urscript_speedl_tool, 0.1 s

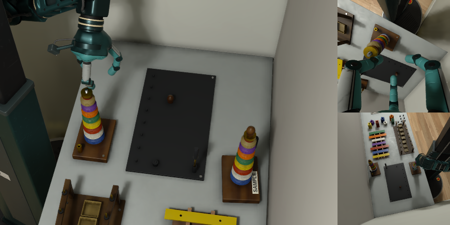R -179 1106 934, 0 100 0, 23 0 97, 60, tips 0 -37 152, 34 20 153, -34 19 153. Base. Camera 1332, 1 81 59, 100 -1 0

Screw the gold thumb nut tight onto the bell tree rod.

speedl(in_tool([-0.021, -0.017, -0.002, 0.00, 0.00, 0.00]), a=5)
rq_move(144)
set_thumb([0.000, 0.000, 0.000])
set_index([0.000, 0.000, 0.000])
set_middle([0.000, 0.000, 0.000])
set_base([0.000, 0.000, 0.00])
